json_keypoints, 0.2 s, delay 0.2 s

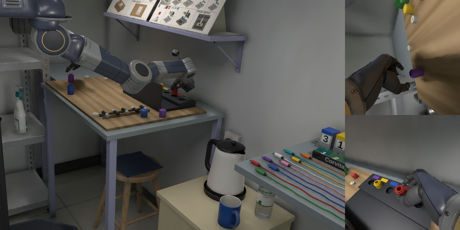R 705 38 926, -18 69 -70, 97 26 0, 13, tips 15 27 124, 15 66 125, 6 45 62, -10 43 56, -22 42 51. L 343 496 924, -45 55 -71, -77 -63 0, 28, tips 15 -17 124, 15 -76 126, 6 -44 74, -10 -40 66, -22 -40 59. Base. Camera -171 -1325 1368, 51 79 -34, 85 -51 8
{"right": {"points": [726.4, -44.7, 1010.8, 688.6, 33.4, 926.2, 720.8, 42.0, 926.3], "thumb": [15.1, 27.2, 124.1], "index": [14.8, 66.3, 125.2], "middle": [6.3, 44.9, 62.2], "ring": [-10.4, 43.4, 55.6], "little": [-22.1, 42.3, 50.8]}, "left": {"points": [397.1, 430.4, 1008.6, 324.7, 480.9, 923.8, 361.7, 511.0, 923.6], "thumb": [15.2, -17.2, 124.1], "index": [15.4, -75.9, 125.8], "middle": [6.3, -43.8, 74.1], "ring": [-10.1, -40.4, 65.8], "little": [-21.6, -39.5, 59.1]}, "base": [0.0, 0.0, 0.000]}

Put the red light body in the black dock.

{"right": {"points": [727.8, -45.5, 998.1, 695.8, 34.7, 914.1, 715.1, 39.9, 914.1], "thumb": [16.1, 38.2, 121.4], "index": [16.5, 55.1, 122.4], "middle": [6.3, 44.9, 62.1], "ring": [-10.6, 43.7, 55.4], "little": [-21.8, 42.2, 50.8]}, "left": {"points": [397.7, 428.5, 978.8, 326.1, 479.9, 894.1, 362.5, 509.7, 894.4], "thumb": [15.2, -18.2, 124.1], "index": [15.4, -76.3, 125.8], "middle": [6.3, -43.9, 74.2], "little": [-21.0, -39.6, 58.7]}}
